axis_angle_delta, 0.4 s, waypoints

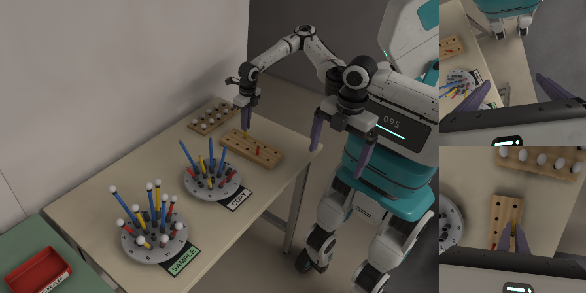R 197 -533 90, 0 0 -100, -98 -18 0, 11. L 372 -29 356, 0 0 -100, 0 100 0, 128. Base. Camera 1049 285 988, -50 -57 -65, -75 66 0

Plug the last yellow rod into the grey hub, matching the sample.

right position: 4.1 0.4 4.0; rotation: 0.74 -0.67 -0.09 5.2; gripper: 0.0
left position: 0.0 0.0 0.0
base: 0.0 0.0 0.0
